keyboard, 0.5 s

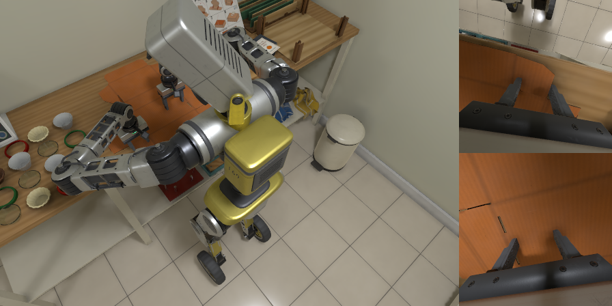R -233 992 918, 0 100 0, -78 0 -63, 70. L -349 992 693, 6 100 5, -77 8 -63, 55. Base. Camera 1007, 1 84 55, 100 -2 0

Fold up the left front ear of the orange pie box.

R> x1 L> d11 r32 w9 i7 l9 x1
